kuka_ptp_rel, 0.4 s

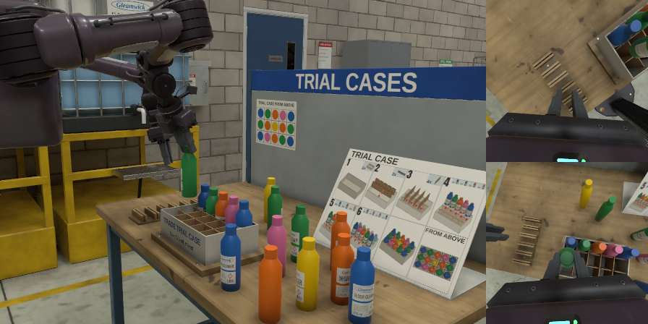R joints 102 -3 -99 90 -71 -14 -20, 485 145 1091, 42 18 -89, 39 -92 0, 25. L joints 111 71 -123 103 -64 4 -93, 488 356 1018, 17 -12 -98, -57 -82 0, 18. Torso joints 835. Base. Camera 73 -1027 1290, 44 88 -19, 89 -45 1

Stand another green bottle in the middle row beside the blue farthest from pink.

R: PTP_REL {A1 -2.22, A2 -0.32, A3 -2.07, A4 -0.51, A5 2.11, A6 -2.03, A7 -0.56}
R: GRIP(20.2)
L: PTP_REL {A1 -0.03, A2 -0.13, A3 0.00, A4 -0.07, A5 0.01, A6 0.02, A7 0.06}
